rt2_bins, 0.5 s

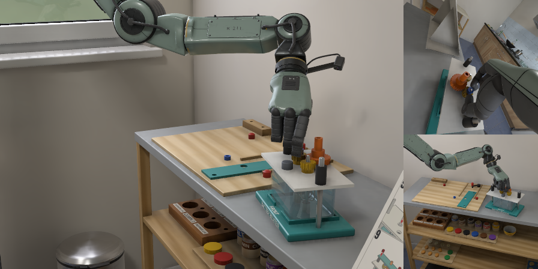R 531 -455 120, -3 -5 -100, -51 -86 6, 15, tips 22 31 128, 24 76 130, 8 54 76, -13 51 68. Camera 3 -1412 477, 31 91 -28, 94 -33 -1

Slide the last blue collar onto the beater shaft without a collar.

0 128 142 159 128 128 152 228 128 131 129 128 131 128 128 127 139 128 126 137
